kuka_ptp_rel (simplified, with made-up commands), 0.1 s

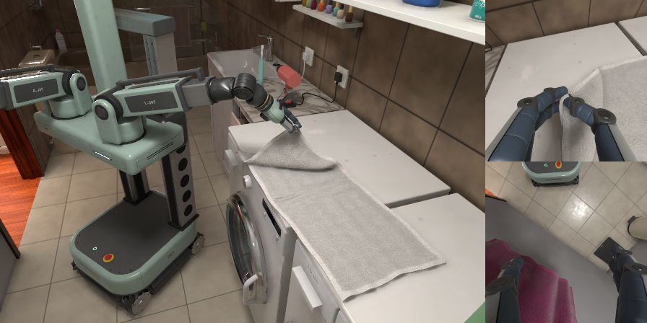R joints -22 103 261 0 -103 -68, 664 85 927, 0 0 -100, 0 100 0, 126, tips 0 -75 146, 12 74 147, -12 74 147. L joints 103 105 66 -30 -68 117, -193 741 981, -57 46 -68, 73 66 -17, 0, tips 0 2 144, 12 -6 147, -12 -9 145. Torso joints 511. Camera 695 1103 1497, -69 -44 -57, -54 84 1

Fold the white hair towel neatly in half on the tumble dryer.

L: PTP_REL {A1 0.19, A2 -1.24, A3 5.4, A4 -3.26, A5 -0.33, A6 4.06}
